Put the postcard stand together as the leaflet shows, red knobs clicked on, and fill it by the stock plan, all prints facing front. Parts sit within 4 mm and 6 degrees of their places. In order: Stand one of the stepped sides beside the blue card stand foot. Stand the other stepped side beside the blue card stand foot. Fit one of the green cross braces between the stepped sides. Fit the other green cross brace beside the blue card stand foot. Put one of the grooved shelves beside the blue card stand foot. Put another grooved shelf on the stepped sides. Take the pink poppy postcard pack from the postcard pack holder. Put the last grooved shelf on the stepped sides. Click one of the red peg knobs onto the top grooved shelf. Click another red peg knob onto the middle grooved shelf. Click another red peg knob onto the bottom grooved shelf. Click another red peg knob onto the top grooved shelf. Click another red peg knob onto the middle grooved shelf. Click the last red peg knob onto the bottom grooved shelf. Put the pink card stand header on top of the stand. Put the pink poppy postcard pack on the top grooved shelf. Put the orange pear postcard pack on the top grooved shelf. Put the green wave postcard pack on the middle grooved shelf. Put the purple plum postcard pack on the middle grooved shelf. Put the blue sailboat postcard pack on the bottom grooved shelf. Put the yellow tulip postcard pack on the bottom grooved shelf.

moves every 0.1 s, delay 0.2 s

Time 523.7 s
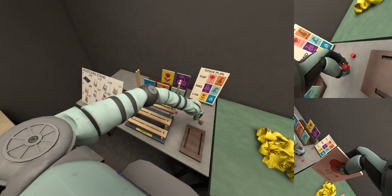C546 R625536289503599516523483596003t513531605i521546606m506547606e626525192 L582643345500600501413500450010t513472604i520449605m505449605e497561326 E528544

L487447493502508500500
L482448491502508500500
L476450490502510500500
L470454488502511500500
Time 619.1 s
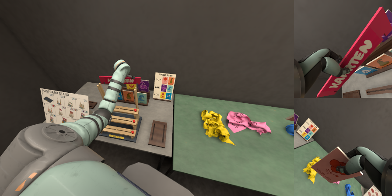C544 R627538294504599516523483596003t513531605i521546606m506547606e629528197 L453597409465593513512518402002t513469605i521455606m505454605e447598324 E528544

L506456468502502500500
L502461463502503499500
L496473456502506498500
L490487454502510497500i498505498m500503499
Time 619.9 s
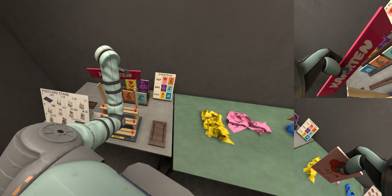C544 R627538294503599516523483596003t513531605i521546606m506547606e628528197 L453575380475593526496526403002t513469605i520455606m506454605e458606316 E528544

L498508501500505497500
hold
L500499499
hold
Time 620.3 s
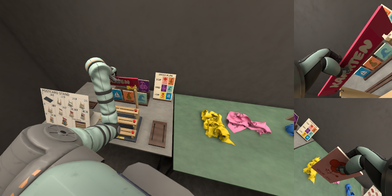C544 R628538294504599516523483596003t513531605i521546606m506547606e629528197 L452581379484594529486527405002t513469605i520455606m506454605e456609312 E528544

hold
hold
hold
hold
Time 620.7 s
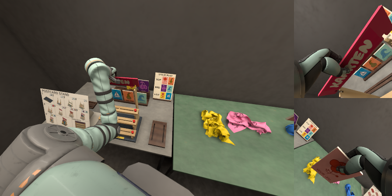C544 R627538294504599516523483596003t513531605i521546606m506547606e629528197 L452581379484594529486527405002t513469605i520455606m506454605e455609312 E528544

hold
hold
L499502498501501501500
L499505498503502502500
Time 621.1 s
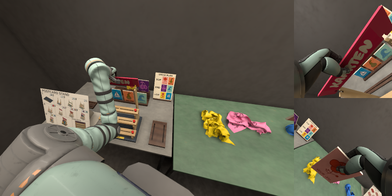C544 R627538294504599516523483596003t513531605i521546606m506547606e629528197 L452581379484594529486527405002t513469605i520455606m506454605e455609312 E528544

L499504498
L498503499
L499503499
L500502499
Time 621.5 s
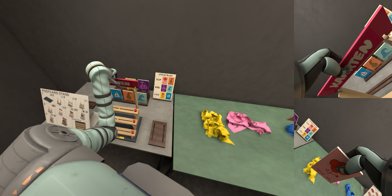C544 R627538294504599516523483596003t513531605i521546606m506547606e629528197 L452583379483593532484529406002t513469605i520455606m506454605e452612309 E528544

L500502500
hold
hold
hold
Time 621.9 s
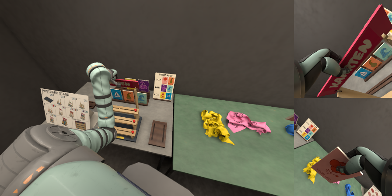C544 R627538294504599516523483596003t513531605i521546606m506547606e629528198 L452584379483593532484529406002t513469605i520455606m506454605e451612308 E528544

L499498500
L499497499
L499497499
hold
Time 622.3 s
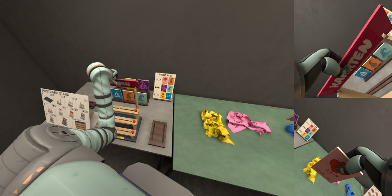C544 R628538294504599516523483596003t513531605i521546606m506547606e629528197 L452584379483593532484529406002t513469605i520455606m506454605e452612308 E528544

hold
hold
hold
hold
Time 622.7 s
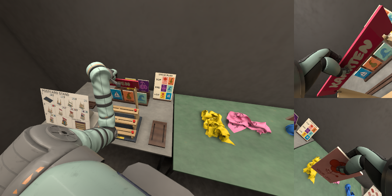C544 R627538294504599516523483596003t513531605i521546606m506547606e629528197 L452583379483593532484529406002t513469605i520455606m506454605e452612308 E528544

hold
L499498499
L499497499501500499500
L499498499
L498500499
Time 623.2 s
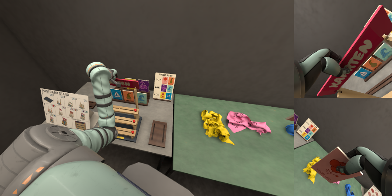C544 R627538294504599516523483596003t513531605i521546606m506547606e629528197 L452583379483593532484530406002t513469605i520455606m506454605e452612308 E528544

L498502499
L499503499
Lt502492497i500504498m499504498
hold
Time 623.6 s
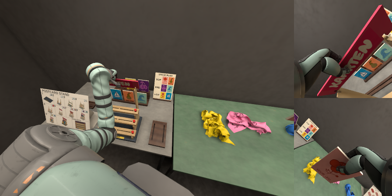C544 R627538294504599516523483596003t513531605i521546606m506547606e629528197 L452584379484593533484530406002t513469605i520455606m506454605e451613308 E528544

hold
hold
hold
hold
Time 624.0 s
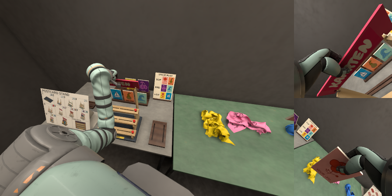C544 R628538294504599516523483596003t513531605i521546606m506547606e629528198 L452584379483593533484530406002t513469604i521455605m505454605e451613308 E528544

L499498499
L499497499
L499497499
L499497499
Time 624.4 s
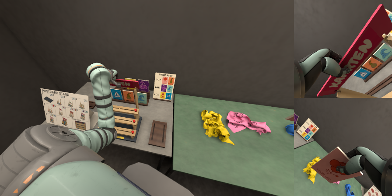C544 R627538294504599516523483596003t513531605i521546606m506547606e629528197 L452584379483593532484530406002t514469604i521455605m505454605e452612308 E528544

hold
hold
hold
hold
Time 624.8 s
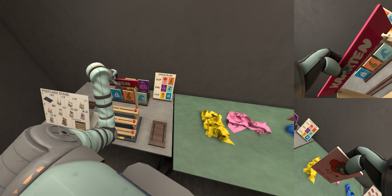C544 R627538294504599516523483596003t513531605i521546606m506547606e629528197 L452584379483593532484530406002t514469604i521455605m505454605e452612308 E528544

L499499500500500501500
hold
L499498499
hold
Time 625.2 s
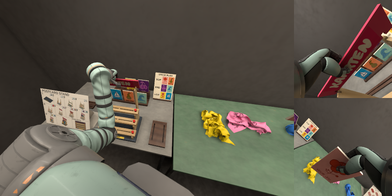C544 R627538294504599516523483596003t513531605i521546606m506547606e629528197 L452584379483593532484530406002t514469604i521455605m505454605e452612308 E528544

hold
L497498499500501500500
L496497500499502501500
L497498500
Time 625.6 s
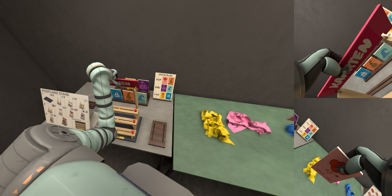C544 R627538294504599516523483596003t513531605i521546606m506547606e629528197 L452583379483593532484530406002t514469604i521455605m505454605e452612308 E528544

L499500500
L499502499
L499503499
hold
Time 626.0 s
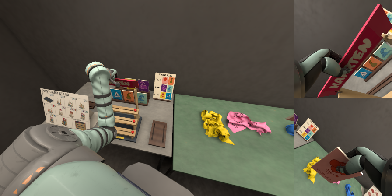C544 R627538294504599516523483596003t513531605i521546606m506547606e629528197 L451584379482593532482529406002t514469604i521455605m505454605e451612308 E528544

hold
L499499499
hold
hold
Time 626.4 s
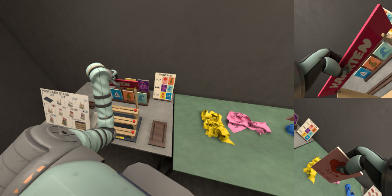C544 R627538294504599516523483596003t513531605i521546606m506547606e629528197 L451585379482593532482529406002t514469604i521455605m505454605e451612308 E528544

L499503499
L499506498
L499506498
L499503499
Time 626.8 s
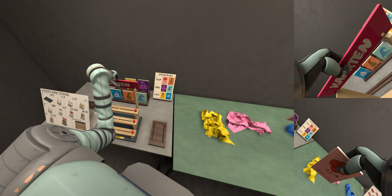C544 R627538294504599516523483596003t513531605i521546606m506547606e629528197 L451586379482593532482529406002t514469604i521455605m505454605e450613306 E528544

L499501498
L498500497
L498499496
L499499497499500500500
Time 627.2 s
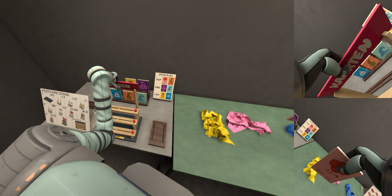C544 R627538294504599516523483596003t513531605i521546606m506547606e629528197 L451588378482593532482529406002t514469604i521455605m505454605e449614305 E528544

L499499501493500501500
L500499505486500502500
L501500507484500503500t500492498i498504499m500503499
L501501507485500503500
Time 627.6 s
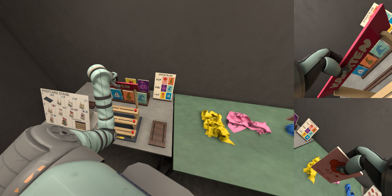C544 R627538294504599516523483596003t513531605i521546606m506547606e629528197 L451588379481596521482518403002t514469604i521455605m505455605e455611310 E528544

L500500503491500502500e512489513
L500498499497500501500
hold
L498498499
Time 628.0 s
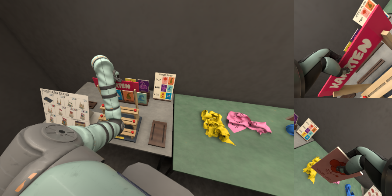C544 R627538294504599516523483596003t513531605i521546606m506547606e628528197 L452589380478597507481503402002t514469605i520455606m505454606e461606315 E528544

hold
L499501500
L499504499
L499505499
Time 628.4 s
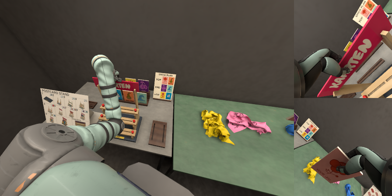C544 R627537294504599516523483596003t513531605i521546606m506547606e629528197 L452589380478597507481503402002t514469605i520454606m505454606e460606315 E528544

L499504499
hold
hold
hold
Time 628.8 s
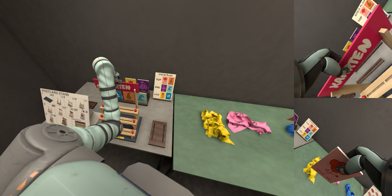C544 R627537294504599516523483596003t513531605i521546606m506547606e629528197 L452591380477597507481503402002t514469605i520455606m505454606e459608314 E528544

hold
L499500500t500496499i500502499m500502499
Lt501500500i500500501m500501500
Lt500501500i500499500m500499500
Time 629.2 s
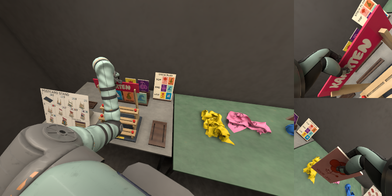C544 R627538294504599516523483596003t513531605i521546606m506547606e629528197 L452591380478597507481503402002t513469605i520455606m505454606e459608314 E528544

Lt500502500i500498500m500498500
Lt500502500i500497500m500497500
Lt500503500i500496500m500496500
Lt500507500i499491500m500492500
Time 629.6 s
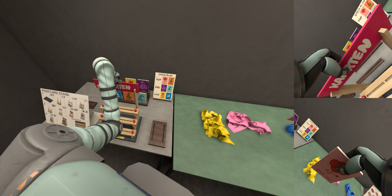C544 R627537294504599516523483596003t513531605i521546606m506547606e629528197 L452592380478597507481503402006t513471605i521453606m505452606e458608314 E528544

Lt500505499i499492499
Lt500503500
Li500498500
hold
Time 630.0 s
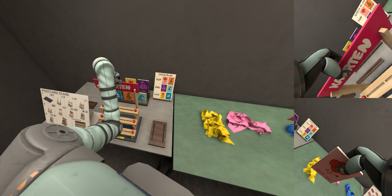C544 R627537294504599516523483596003t513531605i521546606m506547606e629528197 L452592380478597507481503402019t513477604i520445605m505445606e458608313 E528544

hold
L500492499t499500500
L503481498
L505473497
L507469497
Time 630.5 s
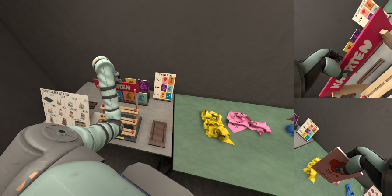C544 R627537294504599516523483596003t513531605i521546606m506547606e629528197 L453588380478597507481503402020t513477605i520444606m505444606e462605316 E528544

L506465496503500499500
L505459494507500496500
L503454491511500494500
L501452487513501493500e531466511
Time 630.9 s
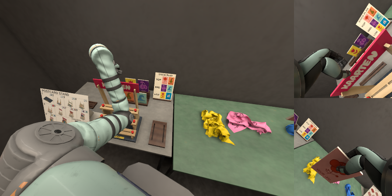C544 R627538294504599516523483596003t513531605i521546606m506547606e628528197 L455573379481597513481509402020t512477605i520444606m505444606e475594322 E528544

L499455484514502493500e533465507
L498462484515504493500e529466504
L496473486515506493500e523473501
L495487490514507494500e515485498
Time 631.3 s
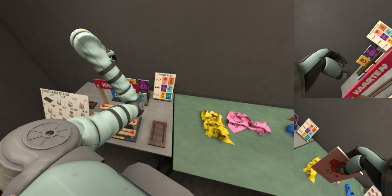C544 R627538294504599516523483596003t513531605i521546606m506547606e629528197 L456554373493594534480532407020t512477605i520444606m505444606e489579326 E528544

L494502495512509494500e507497496
L494517500510512495500e500510495
L495526503508514496500e493520494
L496532505505516497500e486526494
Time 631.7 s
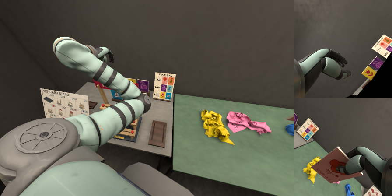C544 R627538294504599516523483596003t513531605i521546606m506547606e628528197 L455554372508585551471551419020t512477605i520444606m505444606e494577325 E528544

L497531505503517497500e470539492
L498527502500517498500e454549490
L498521499497517499500e445545490
L499514498495516499500e441536490
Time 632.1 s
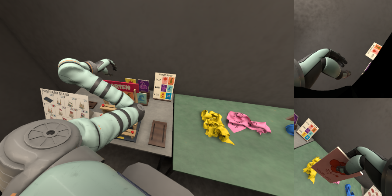C544 R627538294503599516523483596003t513531605i521546606m506547606e628528197 L455567374524582551454556431020t512477605i520444606m505444606e481593321 E528544

L499509498494513499500e448523492
L499504499494510499500e461512495
L500501499496506499500e477505498
hold
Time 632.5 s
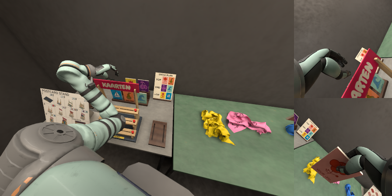C544 R627537294504599516523483596003t513531605i521546606m506547606e629528197 L456572373534586538441551437020t512477605i520444606m505444606e459604318 E528544

L500499499500501500500
hold
hold
B500502500
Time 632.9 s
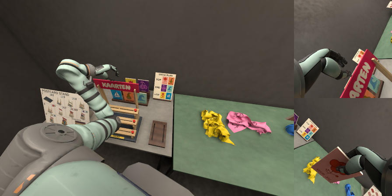C544 R627538294504599516523483596003t513531605i521546606m506547606e629528197 L456573373535587536440550438020t512477605i520444606m505444606e456605318 E528544

B500510500
B499520501
B498530501
B498540502
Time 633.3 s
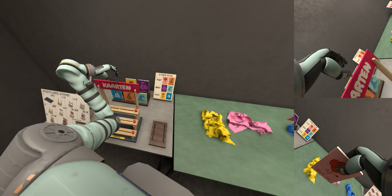C544 R627538294503599517523483596003t513531605i521546606m506547606e626528199 L455572373534587536440550438020t512477605i520444606m505444606e453605319 E528544

B498549502
B498555502
B498560502
B498564502
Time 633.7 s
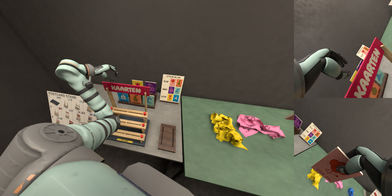C544 R627537294504599516523483596003t513531605i521546606m506547606e629528198 L455573373535587536440550438020t512477605i520444606m505444606e455605318 E528544

B497565502
B497565502
B497564502
B497561503
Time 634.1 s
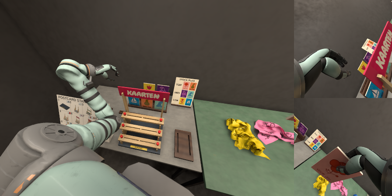C544 R627538294504599516523483596003t513531605i521546606m506547606e629528197 L456573373535587536440550438020t512477605i520444606m505444606e456605317 E528544

B498555502
B498549502
B498541502
B499532501
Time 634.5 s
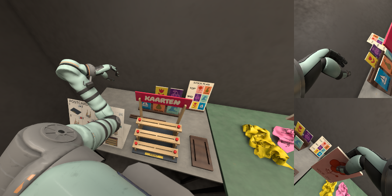C544 R628537294504599516523483596003t513531605i521546606m506547606e630528196 L456573373535586536440550438020t512477605i520444606m505444606e458605317 E528544

B499522500
B499511500
hold
hold
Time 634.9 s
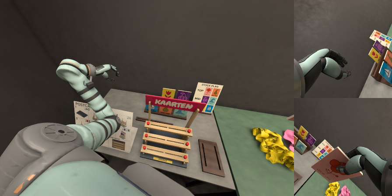C544 R628537293504599516523483596003t513531605i521546606m506547606e631528196 L457573372535586536440550438020t512477605i520444606m505444606e458605316 E528544

hold
hold
hold
hold
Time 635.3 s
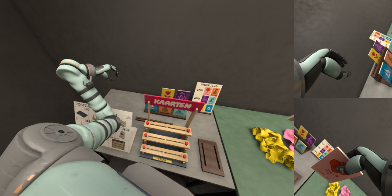C544 R627538294503599516523483596003t513531605i521546606m506547606e628528198 L456572373535587536440550438020t512477605i520444606m505444606e455605318 E528544

hold
hold
hold
hold
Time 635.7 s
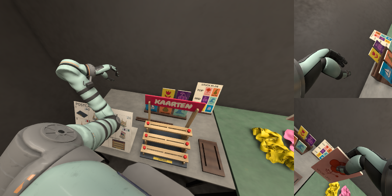C544 R627537294504599516523483596003t513531605i521546606m506547606e629528197 L456573373535587536440550438020t512477605i520444606m505444606e457605317 E528544

R488499503499498502500
R474501508498496504500
R463507513499496504500
R455514516500497503500
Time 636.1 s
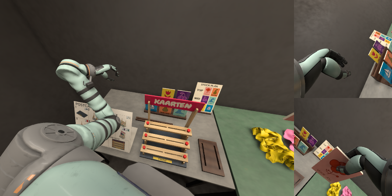C544 R622538296500599515521485597003t513531605i521546606m506547606e629529201 L456572373535587536440550438020t512477605i520444606m505444606e456605318 E528544

R453518516500498502500
R453519514500499502500
R453519514
R453519514501499501500
